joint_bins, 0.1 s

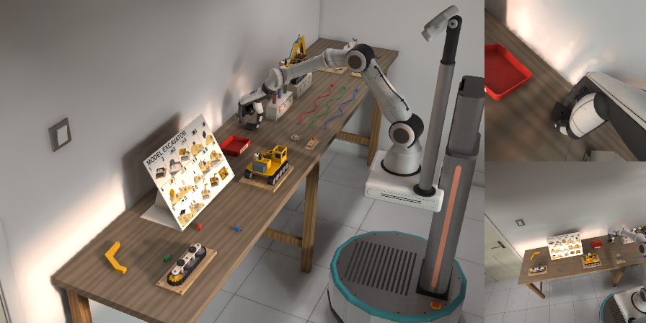R joints 11 35 85 13 29 -38, 795 -94 29, 1 0 -100, 100 5 1, 23, tips 21 34 177, 21 96 178, 9 62 91, -14 58 81, -31 59 73. Torso joints 426. Base. Camera -134 2365 1447, 31 -79 -53, -93 -37 0

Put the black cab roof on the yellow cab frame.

123 119 136 119 128 142 16 128 128 128 128 128 128 128 128 128 128 128 128 128 128 128 128 128 128 128
